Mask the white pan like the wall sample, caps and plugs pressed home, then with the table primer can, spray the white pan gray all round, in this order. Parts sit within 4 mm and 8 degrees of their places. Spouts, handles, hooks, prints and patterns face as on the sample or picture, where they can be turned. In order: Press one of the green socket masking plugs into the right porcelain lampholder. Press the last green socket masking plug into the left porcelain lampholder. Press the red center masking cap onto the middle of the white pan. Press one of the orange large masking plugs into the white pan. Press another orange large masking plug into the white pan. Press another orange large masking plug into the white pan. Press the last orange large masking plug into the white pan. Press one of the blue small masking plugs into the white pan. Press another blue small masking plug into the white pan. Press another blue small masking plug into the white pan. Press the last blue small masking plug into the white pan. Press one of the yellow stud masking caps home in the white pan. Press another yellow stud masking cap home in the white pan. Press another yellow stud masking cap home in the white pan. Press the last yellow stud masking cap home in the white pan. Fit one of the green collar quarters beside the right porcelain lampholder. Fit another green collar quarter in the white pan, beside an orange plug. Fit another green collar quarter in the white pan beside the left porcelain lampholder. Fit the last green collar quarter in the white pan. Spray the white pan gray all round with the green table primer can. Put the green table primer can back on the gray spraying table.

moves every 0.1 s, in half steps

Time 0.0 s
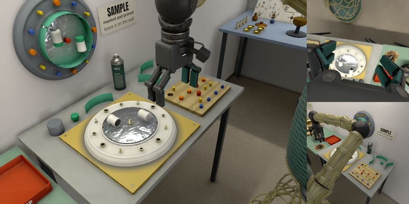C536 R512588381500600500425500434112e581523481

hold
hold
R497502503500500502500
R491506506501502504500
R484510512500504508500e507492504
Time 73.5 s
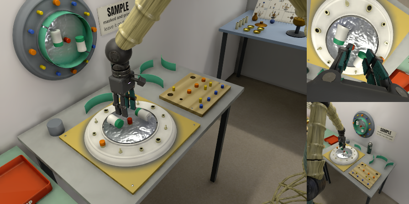C536 R473637432499600500448499415039e551491415

R575498576
R577500576
R577500576
R575500576
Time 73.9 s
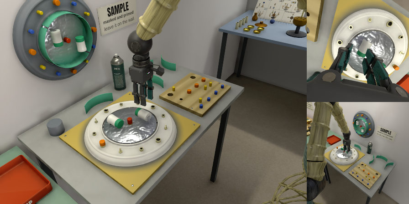C536 R489637449499600500448499415039e559484427

R574498574
R574500574
R575500576
R575500576
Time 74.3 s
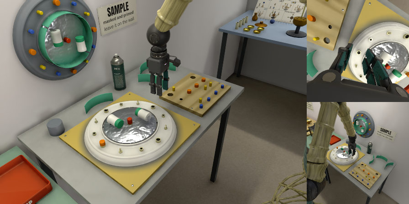C536 R506637466499600500448499415039e567480439

R574498574
R574500574
R574502574
R572508575
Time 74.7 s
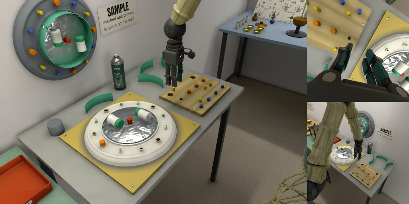C536 R522637483500600500448500415039e576477452

R569520571
R569536569
R561556561
R552570553
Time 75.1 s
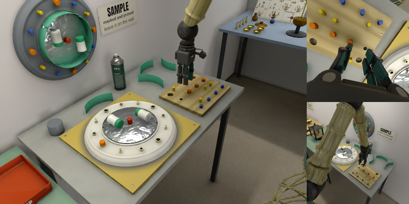C536 R536647497500600500448500415039e581480466

R538574538
R527566526
R514538513
R505512503500500500500
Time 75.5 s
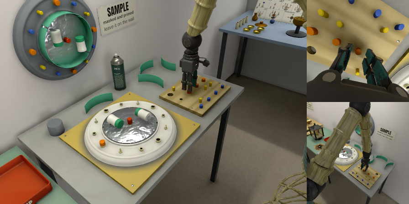C536 R541659502500600500448500415039e577489476

hold
hold
hold
hold
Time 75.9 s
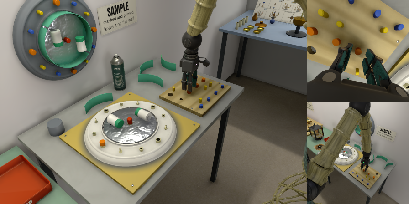C536 R541658502500600500448500415039e577489476

R500498498
hold
hold
R498500499
hold
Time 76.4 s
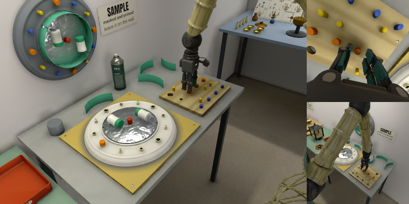C536 R541658502500600500448500415039e577489476

hold
R502514500
R502530500
R502530500
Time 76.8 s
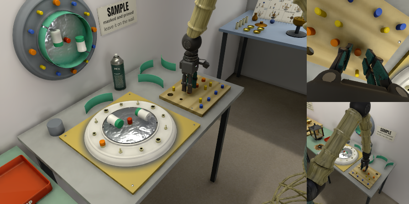C536 R541661502500600500448500415039e575491477

R500520500
R501508498
R501502498
hold
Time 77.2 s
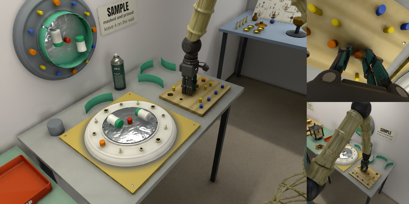C536 R541664502500600500448500415039e573493478

R500500500500500500461
hold
hold
hold
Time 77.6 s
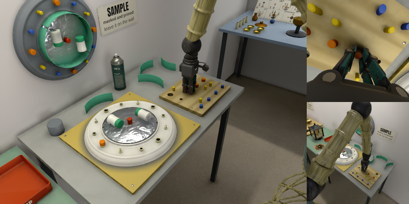C536 R541664502500600500448500415018e574493478

hold
hold
R500484498
R497466497
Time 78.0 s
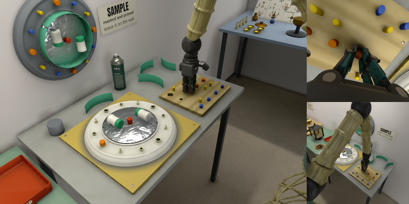C536 R541662502500600500448500415018e574493478

R479444489
R453434479
R431436470
R419448465
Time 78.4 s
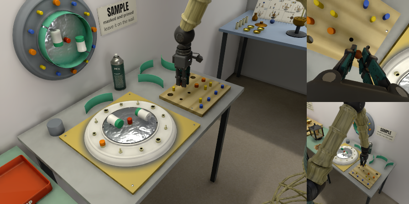C536 R530649497500600500448500415018e576485469

R410466461
R405482458
R402492456
R401496457
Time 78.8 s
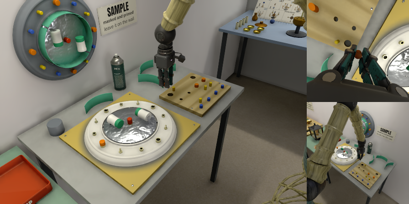C536 R509645488501600500448500415018e567486458

R402500456
R402500456
R401500457
R401500457
